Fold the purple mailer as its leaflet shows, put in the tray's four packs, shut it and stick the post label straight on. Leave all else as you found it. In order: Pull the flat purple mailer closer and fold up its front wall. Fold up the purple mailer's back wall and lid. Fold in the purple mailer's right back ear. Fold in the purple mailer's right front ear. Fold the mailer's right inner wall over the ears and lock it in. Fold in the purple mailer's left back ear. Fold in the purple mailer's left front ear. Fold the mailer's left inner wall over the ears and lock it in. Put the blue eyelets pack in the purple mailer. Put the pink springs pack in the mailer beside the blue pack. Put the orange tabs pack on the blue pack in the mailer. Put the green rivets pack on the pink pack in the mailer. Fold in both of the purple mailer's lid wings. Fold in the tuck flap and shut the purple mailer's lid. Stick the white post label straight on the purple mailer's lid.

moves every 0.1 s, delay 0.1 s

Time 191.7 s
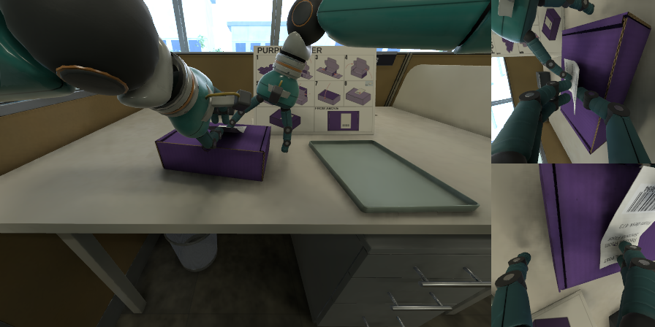C533 R508541354468595507407467518126t500425646i512576646m488576646e582489300 L486527337518553583492585447010t500514645i512488647m488487646e401500287 E500532

Rm500486505 Lt500507500
L500500502t500504500
Rm500486505 L501497505
Ri500489504 L502493508t500499500
Rm500485505 L502492509
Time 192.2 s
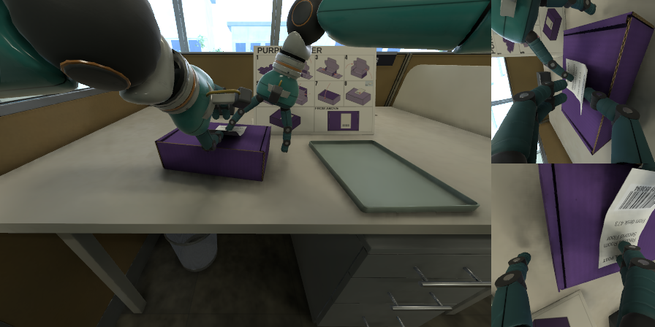C533 R508541354468594507407467518126t500425646i512575646m488575646e582488300 L486526339518553583492585447023t500524645i512483647m488483646e401499288 E500532

L502492509t500497500
L501492508
L501493506t500497500
L500494504
Rm500485505 L500494503t500498501
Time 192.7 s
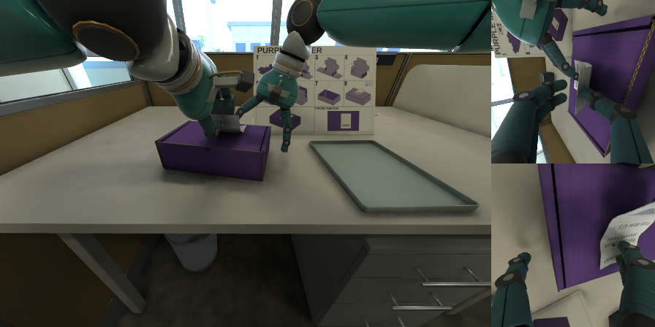C533 R508541354468594507407467518126t500425646i512574647m488575646e582488300 L487522342518553583492585447020t500520645i512483647m488483646e402497290 E500532

L500495502
Ri500489503 L500495502
Rm500484504 L500493501t500498500e500493503
L499492500t500497499
L499490496t500495498
